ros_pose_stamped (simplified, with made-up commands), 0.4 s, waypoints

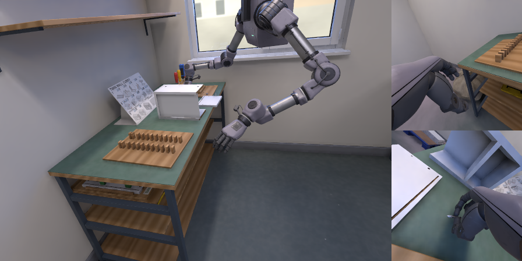R 463 -412 825, 0 0 -100, 39 92 0, 0, tips 15 38 108, 21 53 109, 5 45 64, -12 42 58, -27 38 52. L 331 432 878, 42 -13 -90, -71 -66 -24, 65, tips 15 -6 124, 24 -87 125, 5 -87 125, -14 -86 122, -36 -87 109. Base. Camera 436 1278 1417, 1 -88 -47, -99 5 -11
right_pose: {position: {x: 0.4631, y: -0.4118, z: 0.8254}, orientation: {x: -0.201, y: -0.980, z: 0.000, w: 0.000}}
right_gripper: {position: 0.0000}
right_thumb: {thumb_x: 0.0152, thumb_y: 0.0377, thumb_z: 0.1078}
right_index: {index_x: 0.0213, index_y: 0.0525, index_z: 0.1095}
right_middle: {middle_x: 0.0050, middle_y: 0.0447, middle_z: 0.0642}
right_ring: {ring_x: -0.0116, ring_y: 0.0419, ring_z: 0.0578}
right_little: {little_x: -0.0274, little_y: 0.0385, little_z: 0.0525}
left_pose: {position: {x: 0.3310, y: 0.4319, z: 0.8778}, orientation: {x: -0.884, y: 0.408, z: -0.226, w: 0.031}}
left_gripper: {position: 0.0654}
left_thumb: {thumb_x: 0.0148, thumb_y: -0.0065, thumb_z: 0.1241}
left_index: {index_x: 0.0241, index_y: -0.0869, index_z: 0.1253}
left_middle: {middle_x: 0.0050, middle_y: -0.0868, middle_z: 0.1254}
left_ring: {ring_x: -0.0143, ring_y: -0.0864, ring_z: 0.1222}
left_little: {little_x: -0.0365, little_y: -0.0872, little_z: 0.1095}
base: {forward: 0.0000, left: 0.0000, turn_left: 0.000}

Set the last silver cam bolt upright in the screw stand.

right_pose: {position: {x: 0.4636, y: -0.4123, z: 0.8385}, orientation: {x: -0.201, y: -0.980, z: 0.000, w: 0.000}}
right_gripper: {position: 0.0001}
right_thumb: {thumb_x: 0.0158, thumb_y: 0.0406, thumb_z: 0.1067}
right_index: {index_x: 0.0214, index_y: 0.0487, index_z: 0.1073}
right_middle: {middle_x: 0.0050, middle_y: 0.0447, middle_z: 0.0641}
right_ring: {ring_x: -0.0115, ring_y: 0.0420, ring_z: 0.0577}
right_little: {little_x: -0.0271, little_y: 0.0386, little_z: 0.0524}
left_gripper: {position: 0.0646}
left_thumb: {thumb_x: 0.0149, thumb_y: -0.0066, thumb_z: 0.1242}
left_index: {index_x: 0.0241, index_y: -0.0871, index_z: 0.1253}
left_middle: {middle_x: 0.0050, middle_y: -0.0866, middle_z: 0.1253}
left_ring: {ring_x: -0.0144, ring_y: -0.0866, ring_z: 0.1224}
left_little: {little_x: -0.0370, little_y: -0.0872, little_z: 0.1089}
base: {forward: 0.0002, left: 0.0000, turn_left: 0.000}
